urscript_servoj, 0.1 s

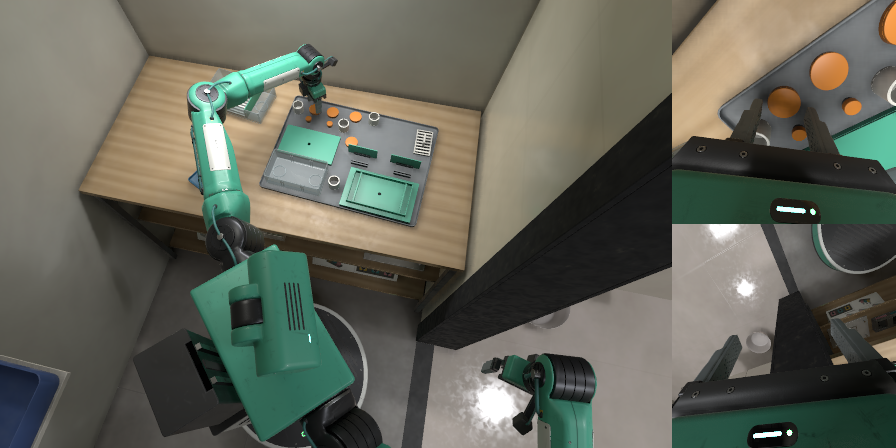R joints 139 67 -115 120 -64 99 -161, 434 -334 1092, 0 0 -100, -53 85 0, 110. L joints 108 76 -123 71 -80 76 -10, 534 704 842, 0 0 -100, -4 -100 0, 52. Torso joints 550. Base. Camera 111 -166 2014, 19 34 -92, 85 -52 -1
servoj([2.4203, 1.1615, -2.0059, 2.1027, -1.1158, 1.7201, -2.8016]) # right
rq_move(0) # right
servoj([1.8825, 1.3348, -2.1528, 1.2354, -1.4030, 1.3280, -0.1796]) # left
rq_move(135) # left
set_torso([0.550])
set_base([0.000, 0.000, 0.0000])

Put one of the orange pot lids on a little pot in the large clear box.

servoj([1.8390, 1.3262, -2.1554, 1.2262, -1.3909, 1.2833, -0.1840]) # left
set_base([0.000, 0.000, -0.0002])
